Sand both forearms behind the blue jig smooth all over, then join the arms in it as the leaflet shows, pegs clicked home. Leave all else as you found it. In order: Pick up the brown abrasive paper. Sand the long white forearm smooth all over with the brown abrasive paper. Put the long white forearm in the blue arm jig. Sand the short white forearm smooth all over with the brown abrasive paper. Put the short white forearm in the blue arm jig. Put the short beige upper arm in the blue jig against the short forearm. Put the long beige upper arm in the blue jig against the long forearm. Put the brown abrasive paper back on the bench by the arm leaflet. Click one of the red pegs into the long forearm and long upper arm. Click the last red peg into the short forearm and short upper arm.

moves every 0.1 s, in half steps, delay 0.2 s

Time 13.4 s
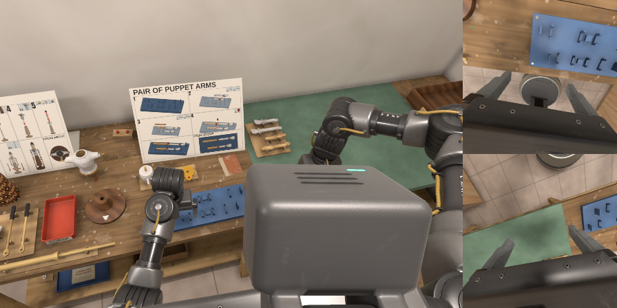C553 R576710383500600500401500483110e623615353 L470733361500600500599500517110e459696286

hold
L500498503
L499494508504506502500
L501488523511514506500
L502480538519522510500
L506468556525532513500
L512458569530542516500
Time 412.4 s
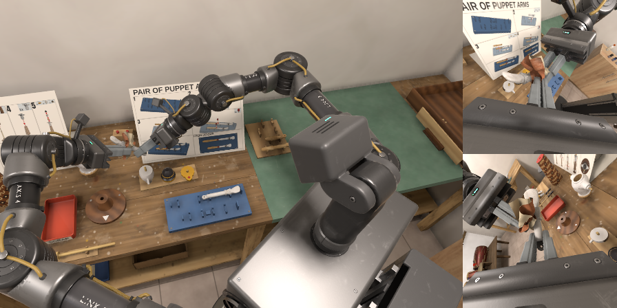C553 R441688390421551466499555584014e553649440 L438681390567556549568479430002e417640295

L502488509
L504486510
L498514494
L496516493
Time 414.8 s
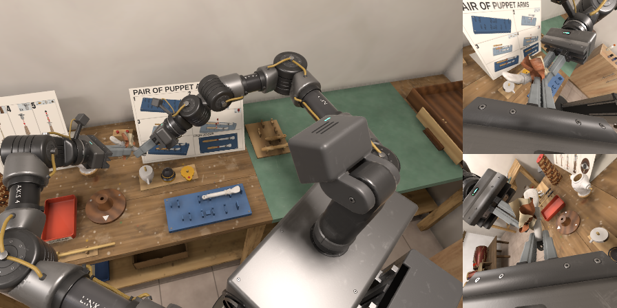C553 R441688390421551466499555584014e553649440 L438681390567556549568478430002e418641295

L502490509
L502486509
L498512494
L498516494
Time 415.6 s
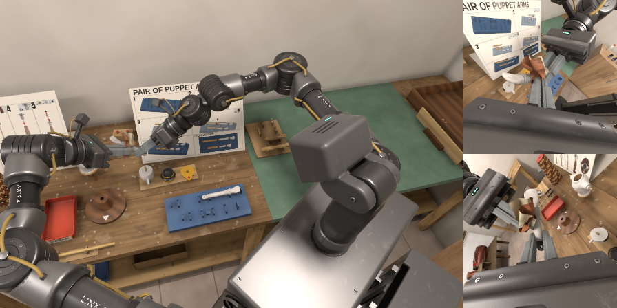C553 R441688390421551466499555584014e553649440 L438681390567556549569478430002e418641296

L502488509
L504486510
L499514496
L498516494
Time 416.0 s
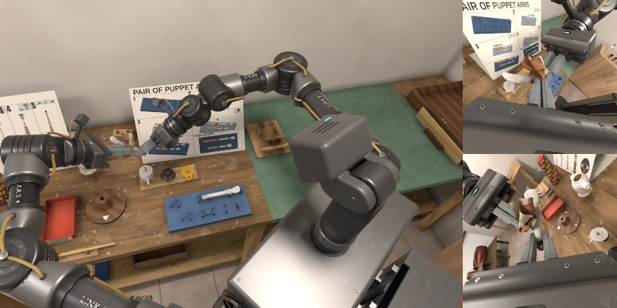C553 R441688390421551466499555584014e553649440 L438681390567556549569478430002e418641296

L502488509
L502486509
L498514494
L498516494
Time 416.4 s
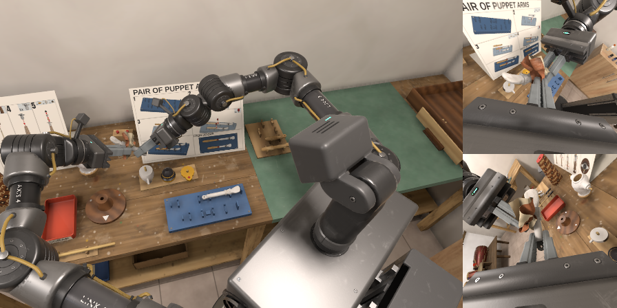C553 R441688390421551466499555584014e553649440 L438681390567556549569479430002e418641296

L502490509
L502486509
L498514494
L498516494
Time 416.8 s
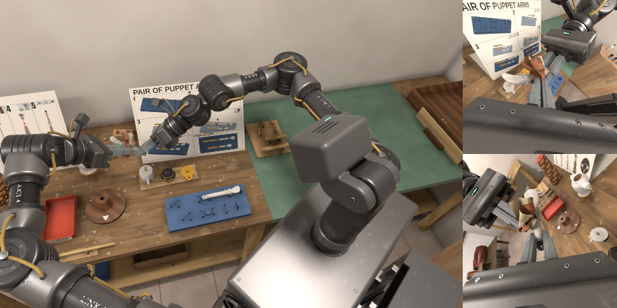C553 R441688390421551466499555584014e553649440 L438681390567556549569479430002e418641296

L502490509
L502486509
L498514494
L498516494
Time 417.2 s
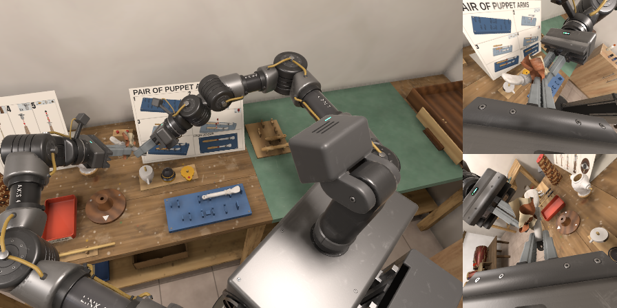C553 R441688390421551466499555584014e553649440 L438681390567556549569479430002e418641296

L502490509
L502486509
L498514494
L498516494
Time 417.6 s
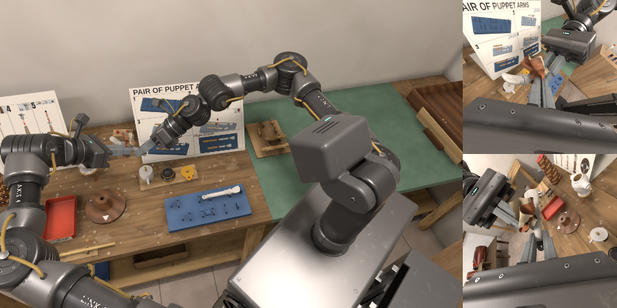C553 R441688390421551466499555584014e553649440 L438681390567556549568479430002e418641296

L502490509
L502486509
L498514494
L498516494
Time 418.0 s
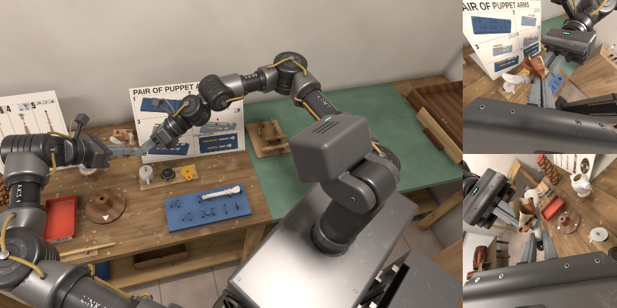C553 R441688390421551466499555584014e553649440 L438681390567556549569479430002e418641296

L502490509
hold
L504496505
L500510497
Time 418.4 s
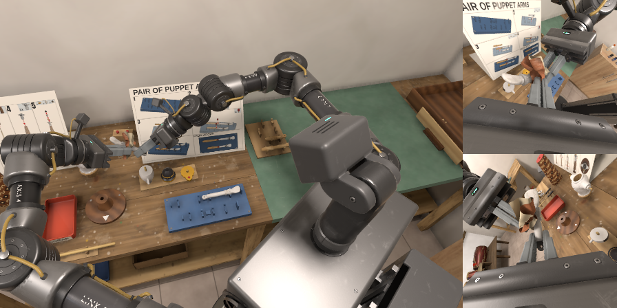C553 R441688390421551466499555584014e553649440 L438681390567556549569479430002e418641296

L496510495
hold
hold
hold
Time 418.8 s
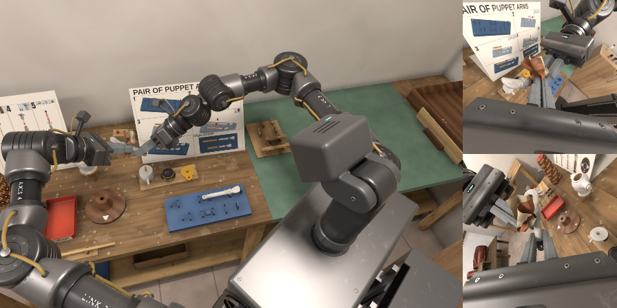C553 R441689390422552465499555584014e553649440 L438682390567556549568479430002e417642295

hold
L500492482
L495480467
L478476472
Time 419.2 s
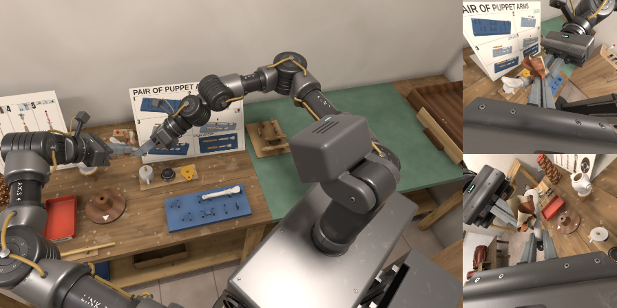C553 R441689390422552465499555584014e553649440 L438682390567556549568479430002e417642294

L461480492
L448484508
L451488514
L471496515
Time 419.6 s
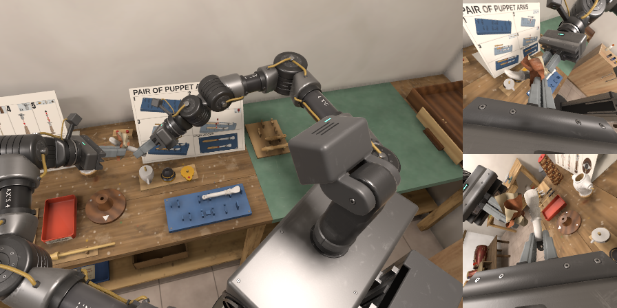C553 R441688389421551465498555584014e553649440 L433678385567556549569479430002e417638294

L496508514
L506510510
L505506506
hold
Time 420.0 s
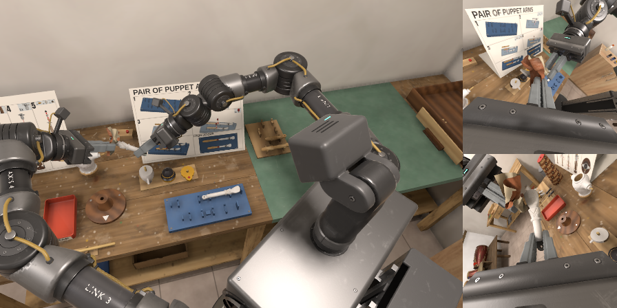C553 R442688390421551465498555584014e553649440 L428678388567556549569479430002e420636299

hold
hold
L502500499
hold
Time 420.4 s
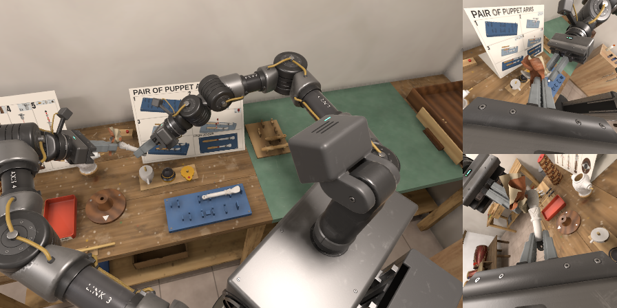C553 R441688390421551465498555584014e553649440 L429678389567556549569479430002e420636299

hold
L501498504
L504498507
L504498507
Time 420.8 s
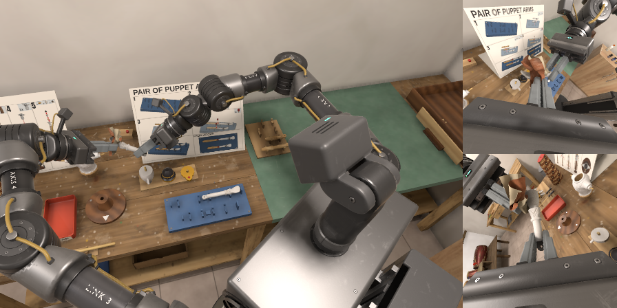C553 R441688390421551465498555584014e553649440 L429678389567556549569479430002e420636299

hold
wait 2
L502498499499500498500
hold
L506502500500500500500
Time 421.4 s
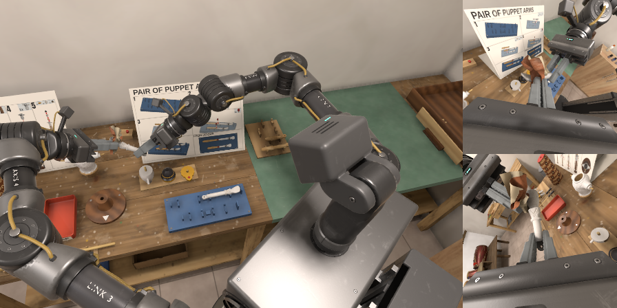C553 R441688390421551465498555584014e553649440 L429678390567556549569479430002e420636300

L507504502
L494500502
L480494502
L497500503
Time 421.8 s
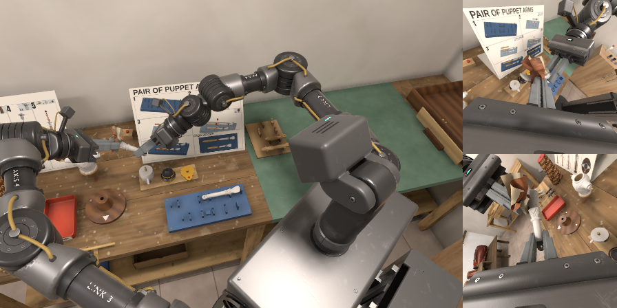C553 R441688390421551465498555584014e553649440 L430678390567556549569478431002e420636300

L521508503
L510506502
L483494499
L493498501
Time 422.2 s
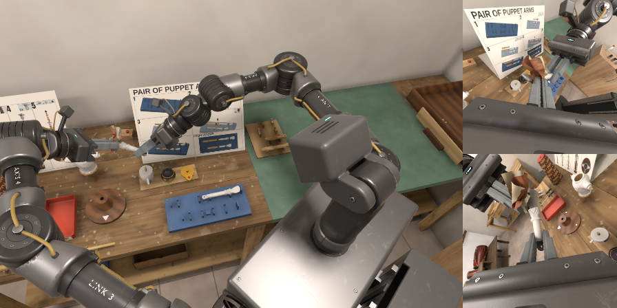C553 R442689390421551465499555584014e553649440 L430679391567556549569478431002e421637301

L514506504
L507504502
L486492499
L494498500
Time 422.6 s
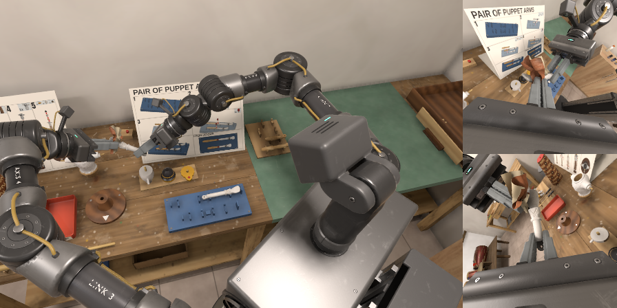C553 R442689390422551465499555584014e553649440 L430679391567556549569479431002e421637301

L515508502
L507504502
L486492499
L494498502
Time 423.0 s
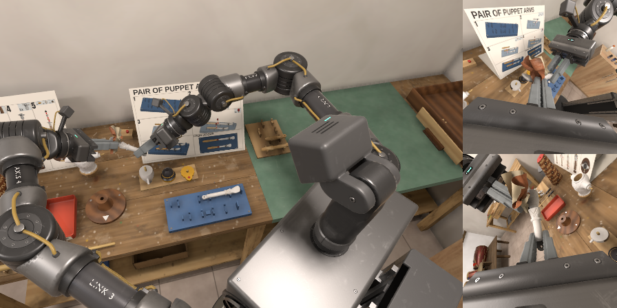C553 R442689390422552466499555584014e553649440 L430679391567556549569479431002e421637301

L515508502
L508504501
L485492498
L493498501
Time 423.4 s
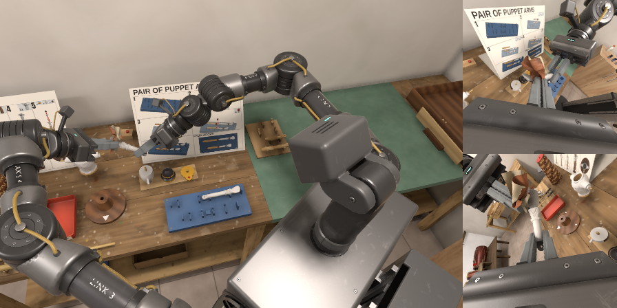C553 R442689390422551466499555584014e553649440 L430679391567556549569479431002e421637301

L514508504
L508504503
L486492499
L496498501
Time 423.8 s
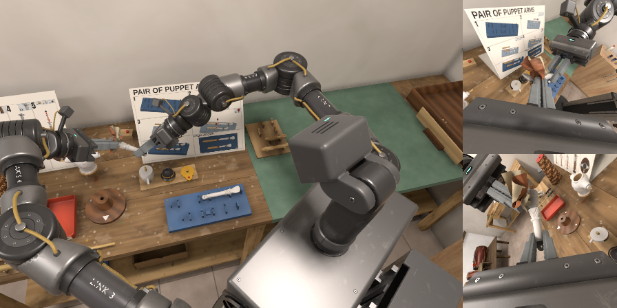C553 R442689390422552466500555584014e553649440 L430679391567556549569478431002e421637302

L514508504
L508504501
L486494499
L496498501
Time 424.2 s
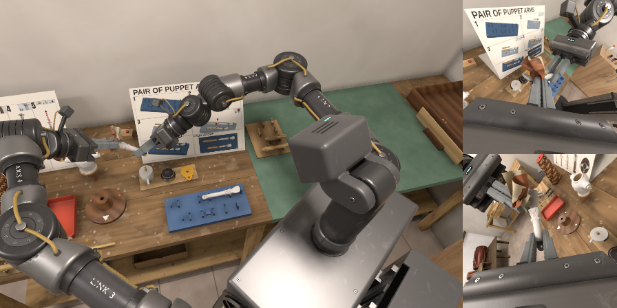C553 R442689390422552466500555584014e553649440 L430679391567556549569479431002e421637302

L514508504
L507504502
L486494499
L496498501
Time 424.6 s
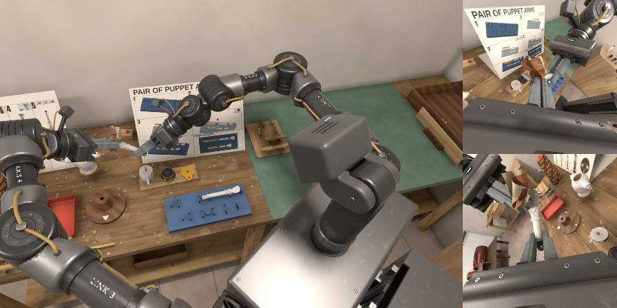C553 R442689390421551466499555583014e553649440 L430679391567556549569479431002e421637302

L514506504
L507502502
L486494499
L494500500
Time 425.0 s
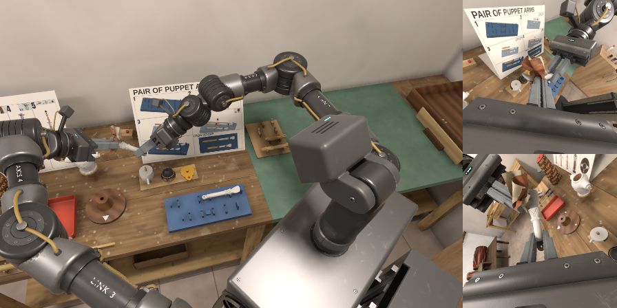C553 R442689390421551466499555583014e553649440 L430679391567556549569479431002e421637302

L514508504
L506504500
L486492499
L496498501
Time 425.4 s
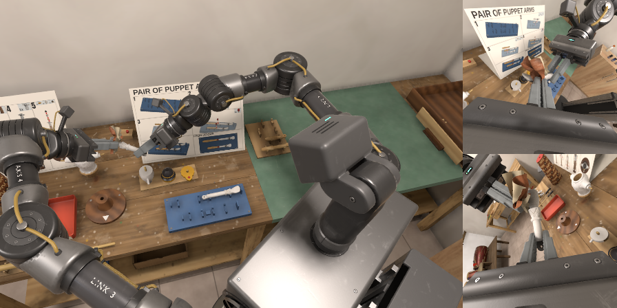C553 R442689390421551466499555584014e553649440 L430679391567556549569478431002e421637303

L517508504
L515506502
L499498498
L490496498
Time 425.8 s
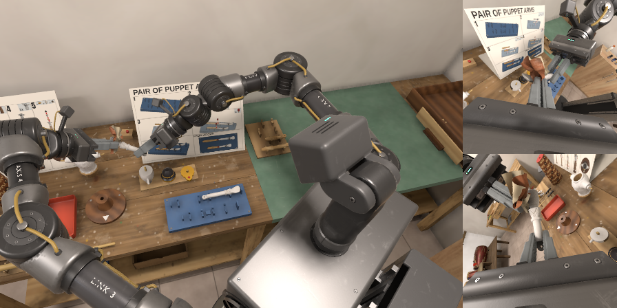C553 R442689390422552466500555583014e553649440 L430679391567556549569479431002e421638302

hold
hold
hold
hold
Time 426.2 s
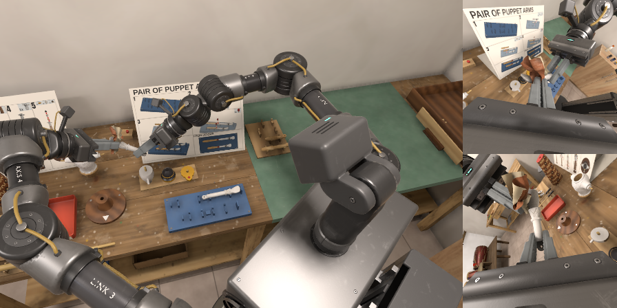C553 R441689390421551466499555584014e553649440 L430679391567556548568478430002e422636303

L500500500
L506502500
L501500502
L486496499
L487496501
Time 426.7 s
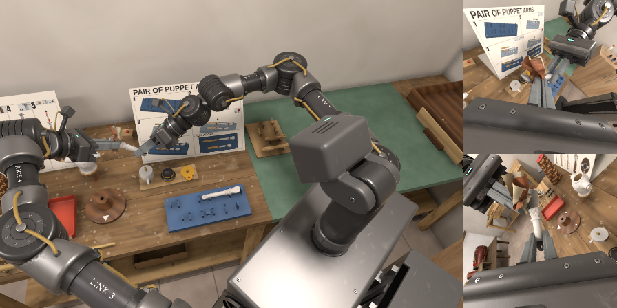C553 R442689390421551465499555584014e553649440 L430679391567556549569479431002e421637303

L508506503
L515506502
L494496500
L487494498
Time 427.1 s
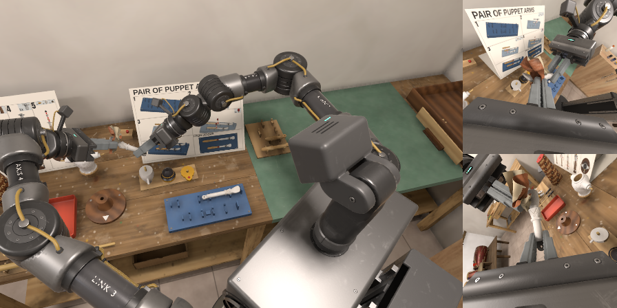C553 R442689390422552466500555584014e553649440 L430679391567556549569478431002e421637303

L507504502
L514508504
L494498500
hold
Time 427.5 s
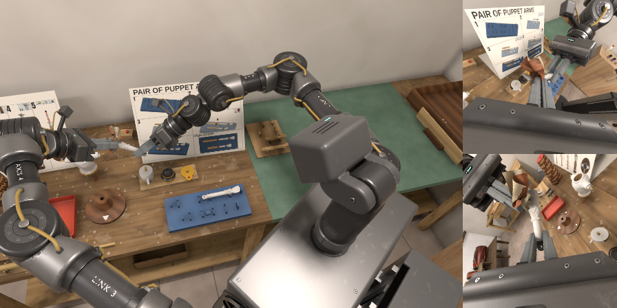C553 R442689390422552465499555584014e553649440 L430679391567556549569478431002e421637303

L507504502
L514506504
L493496501
L486494499
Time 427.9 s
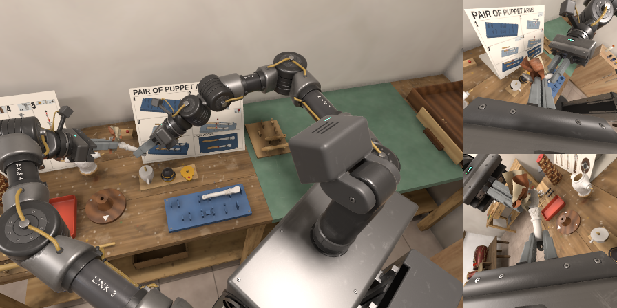C553 R442689390422552466499555584014e553649440 L430679391567556549569478431002e422637303

L507504502
hold
L494496500
L486494499
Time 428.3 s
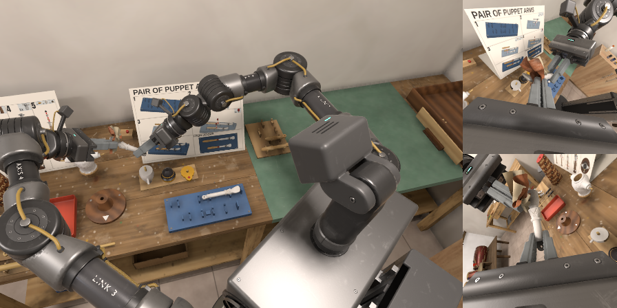C553 R442689390422551466499555584014e553649440 L430679391567556549569479431002e422638303

L505504503
L513508502
L494496500
L487494498
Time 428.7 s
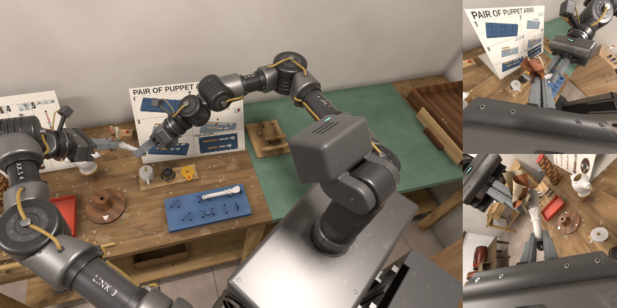C553 R442689390422552466500555584014e553649440 L430679391567556549569478431002e422638303

L507504502
L513508502
L493496501
L487494501
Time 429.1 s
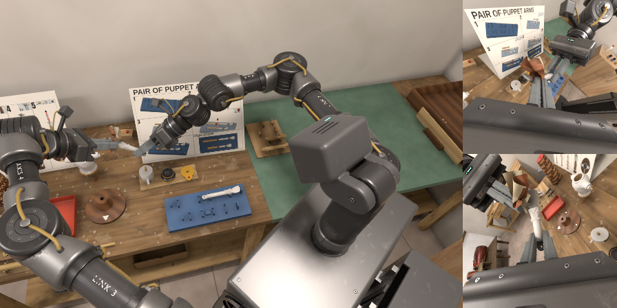C553 R442689390422551465499555583014e553649440 L430679391567556549569478431002e422638303

L507504502
L513506502
L492496499
L487494501
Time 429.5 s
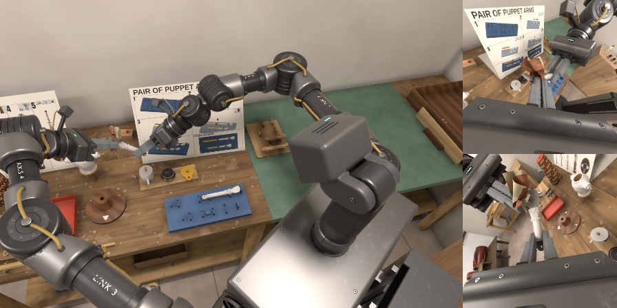C553 R442689390421551465499555583014e553649440 L430679391567556549569479431002e422638304

L508504503
L514506504
L493496498
L486494499
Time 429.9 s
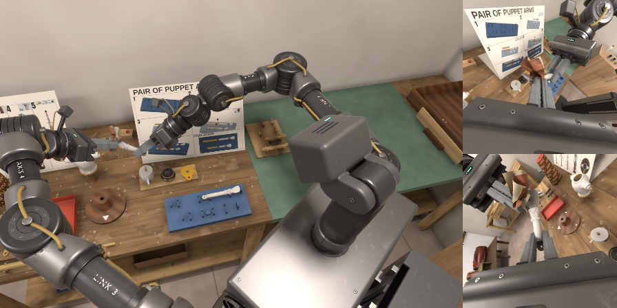C553 R442689390421552466500555583014e553649440 L430679391567556549569478431002e422638304

L507504502
L518510503
L507502499
L493496498
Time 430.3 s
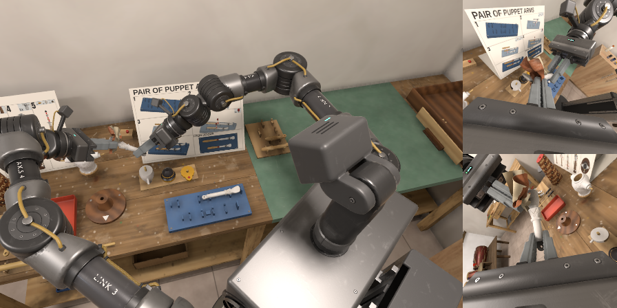C553 R442689390422551466499555584014e553649440 L430679391567556549569478431002e422638304

hold
hold
hold
hold
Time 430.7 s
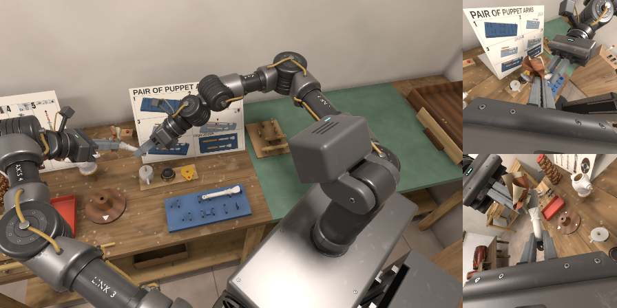C553 R441688390422551466499555584014e553649440 L429678391567556548568478430002e423637305

hold
L503502500
L506502500
L494498500
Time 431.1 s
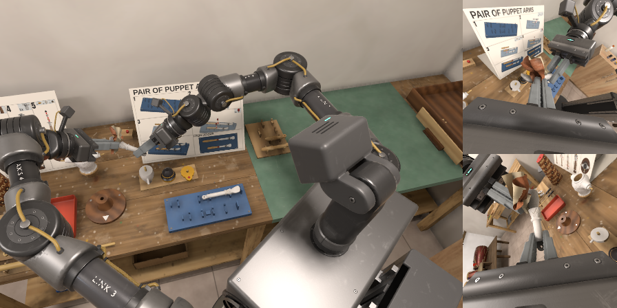C553 R441688390421551466499555584014e553649440 L430679391567556549569478431002e423637305

L483494502
L497500503
L515508502
L507502499
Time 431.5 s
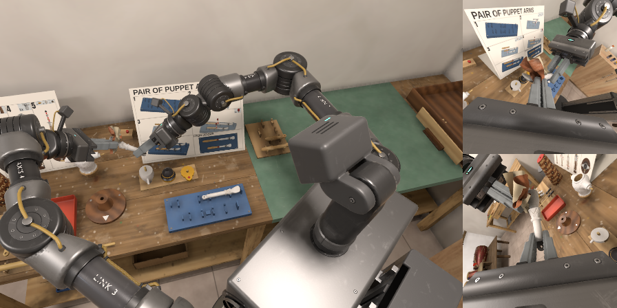C553 R441688390421551466499555584014e553649440 L428678391567556548568478430002e424636306

L485494498
L494498502
L515508505
L508502501
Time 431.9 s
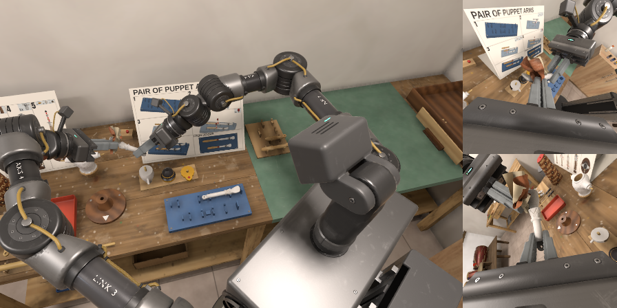C553 R441688390421552466499555584014e552648440 L428678391567556549568478430002e424636307

L487494498
L494498500
L514508504
L505502503
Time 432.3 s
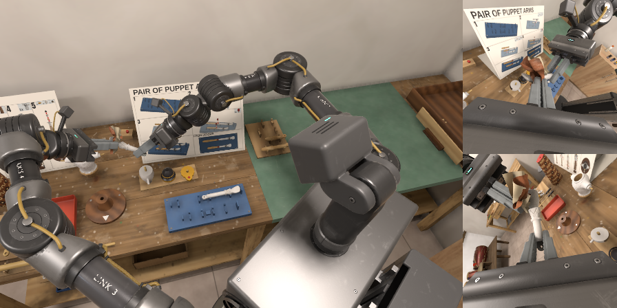C553 R441688390421552466499555584014e553648440 L429678391567556548568478430002e424636307

L486492499
L494498500
L515508502
L507504502
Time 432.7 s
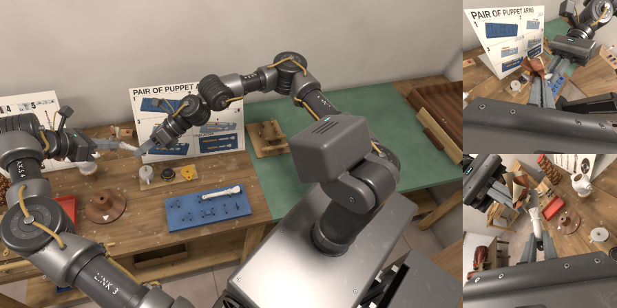C553 R441688390421551466499555584014e553649440 L428678391567556548568478430002e424636307

L486494499
L493498501
L514506504
L507502502
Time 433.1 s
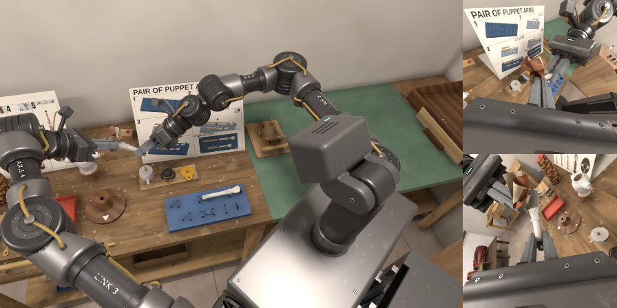C553 R441688390421551466499555584014e553649440 L428678391567556548568478430002e424636308

L486494499
L496498501
L515508502
L507502502
